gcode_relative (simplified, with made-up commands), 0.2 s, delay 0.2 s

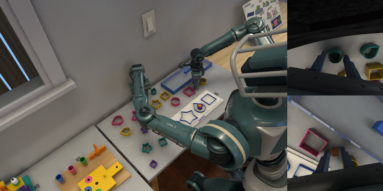R 457 -152 24, 0 0 -100, 73 -69 0, 31. L 602 140 24, 0 0 -100, -39 -92 0, 49. Base. Camera -140 649 963, 57 -40 -71, -66 -75 -10

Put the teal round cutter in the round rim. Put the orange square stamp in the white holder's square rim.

T1 G91 G1 X0.0 Y0.0 Z0.0 A0.0 B0.0 C0.0 S13.6
T2 G91 G1 X0.0 Y0.0 Z0.0 A0.0 B0.0 C0.0 S31.7
